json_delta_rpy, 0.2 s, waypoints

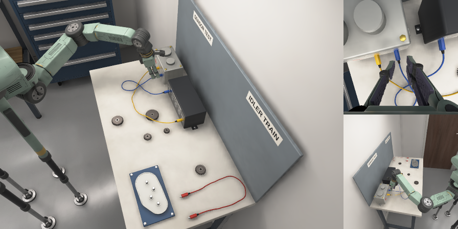R 769 -267 80, 23 -12 -97, -64 -77 -6, 29. Base. Camera 101 -1002 1073, 44 39 -81, 70 -71 4

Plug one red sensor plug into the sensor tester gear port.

{"arm": {"position": {"x": -15.9, "y": -2.0, "z": 11.0}, "rotation": {"roll": 2.5, "pitch": -8.6, "yaw": -17.2}, "grip": 0.22}, "base": {"forward": 0.2, "left": -0.1, "turn_left": 0.0}}
